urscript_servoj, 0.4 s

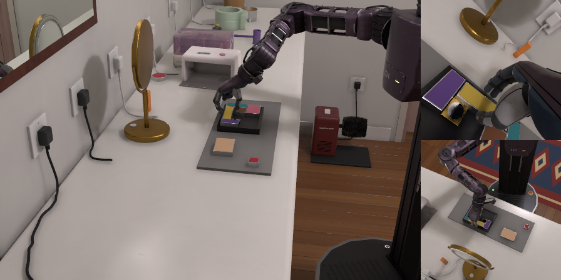R joints 86 50 -101 107 44 -71 88, 549 -199 49, 2 1 -100, 95 -32 2, 30, tips 12 18 104, 20 60 105, 5 61 105, -8 36 47, -18 35 43. Torso joints 595. Base. Camera 882 1332 735, -16 -88 -45, -98 17 1
servoj([1.5071, 0.8686, -1.7666, 1.8652, 0.7759, -1.2460, 1.5336])
rq_move(161)
set_thumb([0.012, 0.018, 0.104])
set_index([0.020, 0.060, 0.105])
set_middle([0.005, 0.061, 0.105])
set_ring([-0.008, 0.036, 0.047])
set_little([-0.018, 0.035, 0.043])
set_torso([0.595])
set_base([0.000, 0.000, 0.0000])

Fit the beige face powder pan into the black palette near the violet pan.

servoj([1.5825, 0.7357, -1.7881, 1.8228, 0.8503, -1.3082, 1.5770])
rq_move(48)
set_thumb([0.012, 0.000, 0.104])
set_index([0.020, 0.079, 0.105])
set_middle([0.005, 0.079, 0.105])
set_ring([-0.008, 0.034, 0.053])
set_little([-0.018, 0.033, 0.048])
set_base([0.000, 0.000, 0.0003])
